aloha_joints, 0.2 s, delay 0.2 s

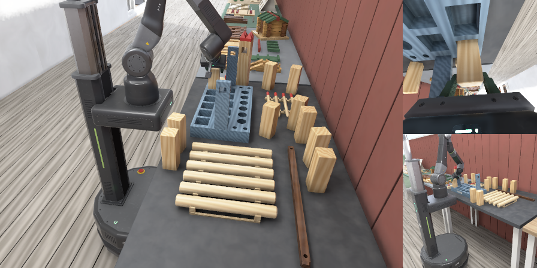R joints -13 28 114 66 50 -126, 357 200 956, 1 72 -70, -100 2 0, 57. Torso joints 477. Base. Camera 487 -1086 1454, -12 82 -56, 99 15 1
[-0.223, 0.482, 1.982, 1.156, 0.865, -2.208, 0.51, 0.477, 0.000, 0.000, 0.000]

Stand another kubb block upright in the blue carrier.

[-0.246, 0.322, 1.953, 1.034, 0.938, -1.985, 0.51, 0.477, 0.000, 0.000, 0.000]
